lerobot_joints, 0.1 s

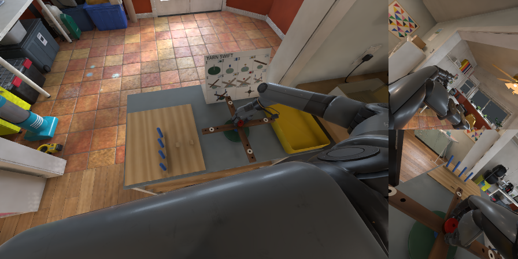R joints 24 71 -51 86 117 -54 -90, 454 -361 97, 0 0 -100, 10 99 0, 30, tips 16 19 123, 25 66 125, 6 65 125, -13 40 60. L joints -14 61 69 133 -138 64 -71, 437 460 772, 99 -13 1, -13 -96 -24, 96, tips 17 13 122, 29 -106 123, 6 -107 125, -18 -107 121. Torso joints 842. Base. Head -13 62. Camera 113 -15 778, 46 -11 -88, -23 -97 0
{"right_j1.pos": 23.8, "right_j2.pos": 71.3, "right_j3.pos": -51.4, "right_j4.pos": 85.8, "right_j5.pos": 117.3, "right_j6.pos": -53.8, "right_j7.pos": -89.9, "right_grip.pos": 32, "right_thumb_x.pos": 15.8, "right_thumb_y.pos": 18.8, "right_thumb_z.pos": 123.5, "right_index_x.pos": 25.3, "right_index_y.pos": 66.5, "right_index_z.pos": 124.6, "right_middle_x.pos": 5.6, "right_middle_y.pos": 65.0, "right_middle_z.pos": 124.5, "right_ring_x.pos": -13.3, "right_ring_y.pos": 40.5, "right_ring_z.pos": 59.9, "left_j1.pos": -14.3, "left_j2.pos": 60.7, "left_j3.pos": 68.8, "left_j4.pos": 133.5, "left_j5.pos": -138.1, "left_j6.pos": 64.0, "left_j7.pos": -70.9, "left_grip.pos": 100, "left_thumb_x.pos": 16.9, "left_thumb_y.pos": 12.6, "left_thumb_z.pos": 122.0, "left_index_x.pos": 29.1, "left_index_y.pos": -106.0, "left_index_z.pos": 123.5, "left_middle_x.pos": 5.6, "left_middle_y.pos": -106.9, "left_middle_z.pos": 124.6, "left_ring_x.pos": -18.0, "left_ring_y.pos": -107.0, "left_ring_z.pos": 121.0, "t1.pos": 842.1, "forward.pos": 0.0, "left.pos": 0.0, "turn_left.pos": 0.0, "pan.pos": -13.4, "tilt.pos": 61.6}

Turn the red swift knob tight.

{"right_j1.pos": 19.4, "right_j2.pos": 77.8, "right_j3.pos": -53.3, "right_j4.pos": 95.1, "right_j5.pos": 116.9, "right_j6.pos": -34.3, "right_j7.pos": -70.6, "right_grip.pos": 16, "right_thumb_x.pos": 17.8, "right_thumb_y.pos": 30.1, "right_thumb_z.pos": 121.5, "right_index_x.pos": 25.3, "right_index_y.pos": 60.9, "right_index_z.pos": 123.0, "right_middle_x.pos": 5.6, "right_middle_y.pos": 58.8, "right_middle_z.pos": 122.5, "right_ring_x.pos": -13.2, "right_ring_y.pos": 41.0, "right_ring_z.pos": 57.7, "left_j1.pos": -14.3, "left_j2.pos": 60.8, "left_j3.pos": 68.9, "left_j4.pos": 133.5, "left_j5.pos": -138.0, "left_j6.pos": 64.1, "left_j7.pos": -70.9, "left_grip.pos": 100, "left_thumb_x.pos": 16.8, "left_thumb_y.pos": 12.6, "left_thumb_z.pos": 122.0, "left_index_x.pos": 29.1, "left_index_y.pos": -105.9, "left_index_z.pos": 123.5, "left_middle_x.pos": 5.6, "left_middle_y.pos": -106.9, "left_middle_z.pos": 124.6, "left_ring_x.pos": -18.0, "left_ring_y.pos": -107.0, "left_ring_z.pos": 121.0, "t1.pos": 841.7, "forward.pos": 0.0, "left.pos": 0.0, "turn_left.pos": 0.0, "pan.pos": -13.4, "tilt.pos": 61.6}
